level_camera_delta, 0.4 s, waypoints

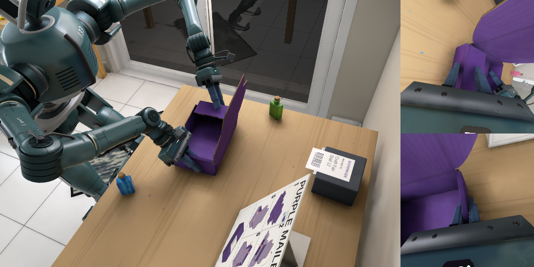R -79 825 607, 62 74 -25, -37 0 -93, 9. L -6 777 815, 26 70 -66, -29 -60 -75, 35. Base. Camera 852, -7 74 66, 100 9 0

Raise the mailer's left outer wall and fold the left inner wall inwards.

R499513500498501497498 L504500485511484468499
